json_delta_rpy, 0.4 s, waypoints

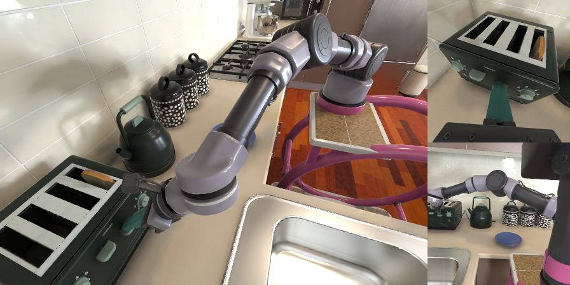R 715 676 154, 71 23 -67, 31 -95 0, 0. Camera 461 789 562, 28 -69 -67, -94 -35 -3

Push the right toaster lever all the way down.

{"arm": {"position": {"x": 0.0, "y": -0.4, "z": -38.2}}}
